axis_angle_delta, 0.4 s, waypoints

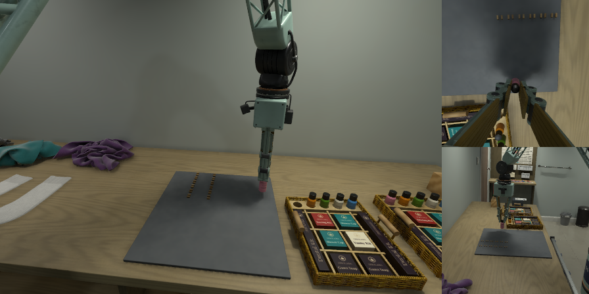R 555 -455 100, 0 0 -100, 93 -37 0, 18. Base. Camera -44 -252 442, 92 -10 -39, -10 -100 2

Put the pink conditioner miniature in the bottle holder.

position: -4.6 -5.6 2.0; rotation: 0.02 0.02 -1.00 15.6; gripper: 1.0
base: 0.0 0.0 0.0
